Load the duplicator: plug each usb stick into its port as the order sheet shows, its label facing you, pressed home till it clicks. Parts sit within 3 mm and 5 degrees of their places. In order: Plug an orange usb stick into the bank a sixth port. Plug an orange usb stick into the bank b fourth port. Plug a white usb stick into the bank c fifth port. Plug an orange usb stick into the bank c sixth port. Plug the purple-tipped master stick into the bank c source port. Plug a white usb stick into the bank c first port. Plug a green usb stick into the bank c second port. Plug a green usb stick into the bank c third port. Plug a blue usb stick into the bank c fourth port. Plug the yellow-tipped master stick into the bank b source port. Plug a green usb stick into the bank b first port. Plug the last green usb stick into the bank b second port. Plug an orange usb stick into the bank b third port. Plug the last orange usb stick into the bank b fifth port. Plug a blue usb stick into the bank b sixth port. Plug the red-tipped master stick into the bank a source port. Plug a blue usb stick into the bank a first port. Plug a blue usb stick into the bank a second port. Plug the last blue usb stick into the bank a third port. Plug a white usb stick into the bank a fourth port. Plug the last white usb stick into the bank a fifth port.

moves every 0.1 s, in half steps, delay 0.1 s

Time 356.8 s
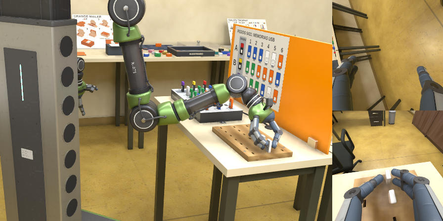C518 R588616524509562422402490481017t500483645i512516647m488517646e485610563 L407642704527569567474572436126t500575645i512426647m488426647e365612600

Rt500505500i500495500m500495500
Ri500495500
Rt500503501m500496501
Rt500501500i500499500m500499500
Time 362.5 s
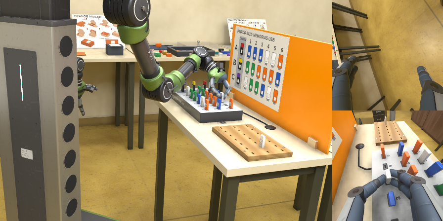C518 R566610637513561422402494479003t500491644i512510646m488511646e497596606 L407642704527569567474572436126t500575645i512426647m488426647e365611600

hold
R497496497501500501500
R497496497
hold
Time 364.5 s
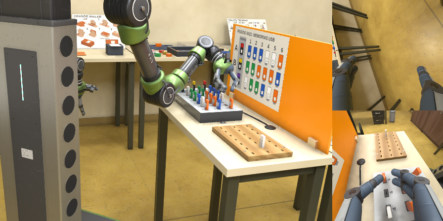C518 R570596618512562423402493480017t500482645i512517647m488516646e497600598 L407642704527569567474572436126t500575645i512426647m488426647e365612600

R526508351
R524508350
R524508350500502500500
R526508348
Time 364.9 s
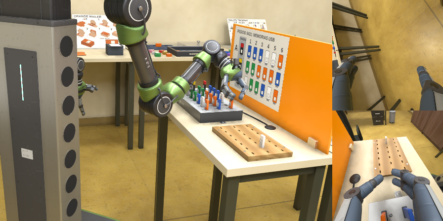C518 R574598594511562422402492480017t500482645i512517647m488517646e494605585 L407642704527569567474572436126t500575645i512426647m488426647e365612600

R527508350499502501500
R526508351
R526508351499500501500
R526508351
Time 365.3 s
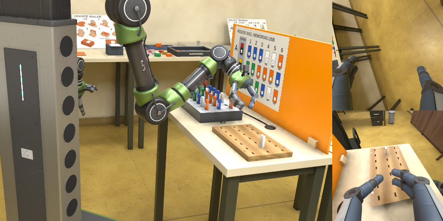C518 R578599571510562422402491481017t500482645i512517647m488517646e491608575 L407642704527569567474572436126t500575645i512426647m488426647e365612600

R524508353500500500500
R523512360
R520518371500500500500
R515536399
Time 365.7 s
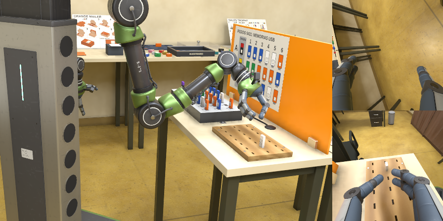C518 R583601547509562422402491481017t500482645i512517647m488517646e489609568 L407642704527569567474572436126t500575645i512426647m488426647e365612600

R511554432
R504564465500500500500
R500562483
R499552493
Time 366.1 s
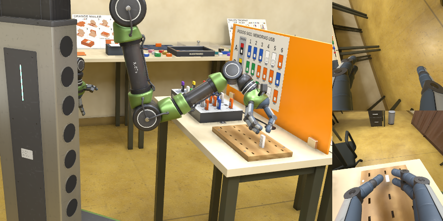C518 R585608534509562422402490481017t500482645i512517647m488517646e486610565 L407642704527569567474572436126t500575645i512426647m488426647e365612600

R497538497
R499524499
hold
hold
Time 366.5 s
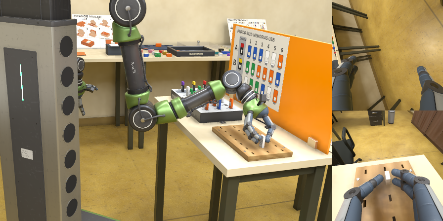C518 R585616533509562422402490481017t500482645i512517647m488517646e483611564 L407642704527569567474572436126t500575645i512426647m488426647e365612600

R497500500
hold
hold
hold
R499500499t500504499i500497499m500498500
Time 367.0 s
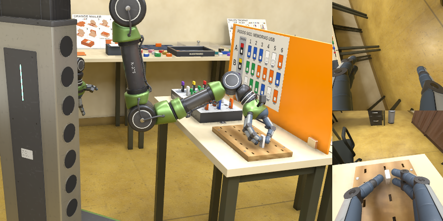C518 R585616534509562422402490481017t500482645i512517647m488517646e483611564 L407642704527569567474572436126t500575645i512426647m488426647e365612600

Rt500503500i500497500
Rt500505500i500496500m500496500
Rt500504500i500496500m500496500
Rt500504500i500496500m500496500
Rt500501500i500499500m500499500
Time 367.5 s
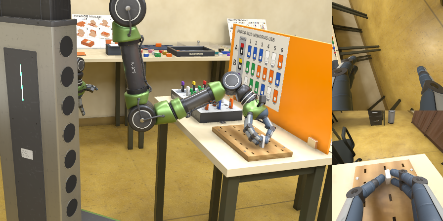C518 R585617533509562422402490481009t500487645i512513646m488513646e483611564 L407642704527569567474572436126t500575645i512426647m488426647e365612600

Rt500504498i500497499m500498499
Rt500507497i500495498m500496498
R497496500t500508497i500494498m500495498
R497484500m500495498
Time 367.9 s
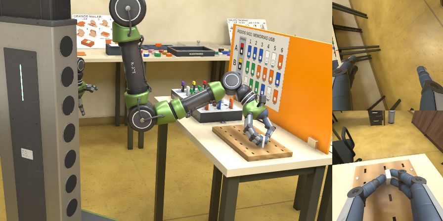C518 R585617533509562422402490481006t500489645i512512646m488512646e483611564 L407642704527569567474572436126t500575645i512426647m488426647e365612600

R497468500
R499446499i500494497m500495498
R499430501
R496422513
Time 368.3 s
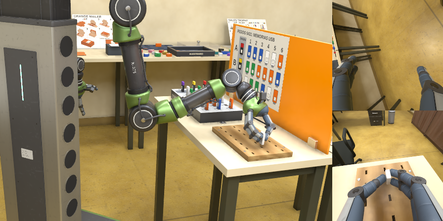C518 R585613534509562422402490481005t500489645i512511646m488512646e484610564 L407642704527569567474572436126t500575645i512426647m488426647e365612600

R493424530
R488438564
R482454595
R477468620
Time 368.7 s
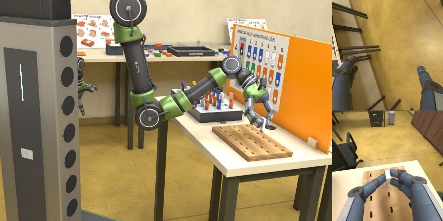C518 R584601538509562422402491481005t500489645i512511646m488511646e489609566 L407642704527569567474572436126t500575645i512426647m488426647e365612600

R473478633
R473482639500500500500
R473484642
R473484642
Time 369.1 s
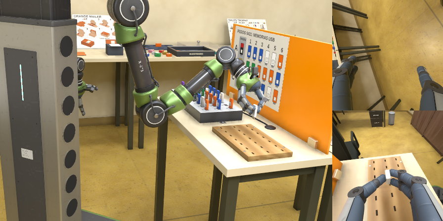C518 R581597558509562422402491481005t500489645i512511646m488511646e492608572 L407642704527569567474572436126t500575645i512426647m488426647e365612600

R473484642
R471484643
R473482644
R473482644
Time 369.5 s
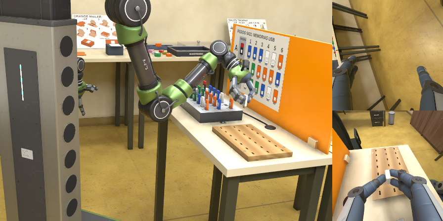C518 R577595581509562422402490481005t500489645i512511646m488511646e495606580 L407642704527569567474572436126t500575645i512426647m488426647e365612600

R473484642
R473484642
R473486639
R474490632501498499500
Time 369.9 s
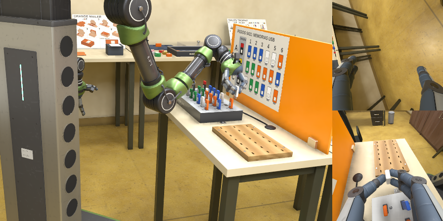C518 R573592604509562422402490481005t500489645i512511646m488511646e499602592 L407642704527569567474572436126t500575645i512426647m488426647e365612600

R475500619
R482522589
R488546555
R493560527501500501500
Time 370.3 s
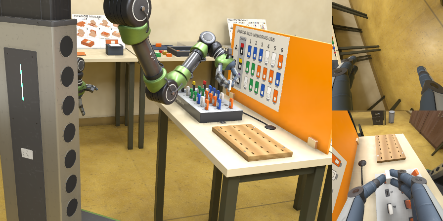C518 R570592624510562422402491480005t500489645i512511646m488511646e500597603 L407642704527569567474572436126t500575645i512426647m488426647e365612600

R496560510
R497550503
R499538499
R499522499
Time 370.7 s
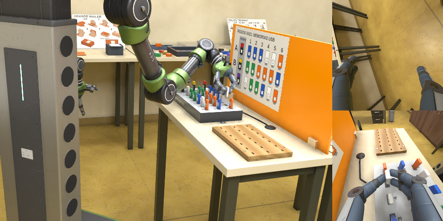C518 R569602627510562422402490480005t500489645i512511646m488511646e499597603 L407642704527569567474572436126t500575645i512426647m488426647e365612600

hold
hold
hold
hold
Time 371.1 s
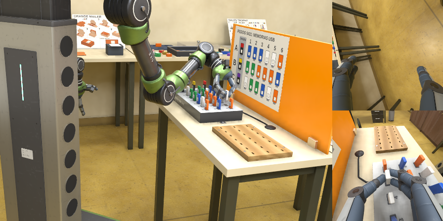C518 R569605627510562422402491480005t500489645i512511646m488511646e498598602 L407642704527569567474572436126t500575645i512426647m488426647e365612600

R500506494503498497500t500510496i500493498m500493498
R501514493504498493500t500517491i500487495m500486495
R501518493t500524486i500481491m500481491
R500516494m500481491
R500514497i500480491
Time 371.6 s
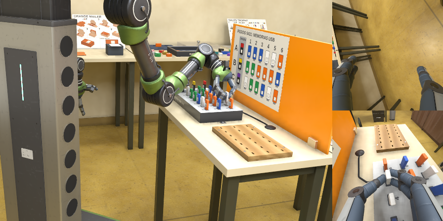C518 R569606626512563423402493479003t500491644i512511646m488511646e497599600 L407642704527569567474572436126t500575645i512426647m488426647e365612600

R499516499m500481491
R499520499
R499524499
R499524499
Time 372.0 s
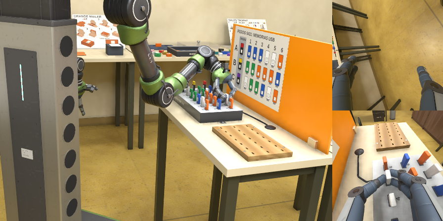C518 R569609626512563424402494479003t500491644i512511646m488511646e496600600 L407642704527569567474572436126t500575645i512426647m488426647e365611600

hold
R500508497
R499496499
R499494499
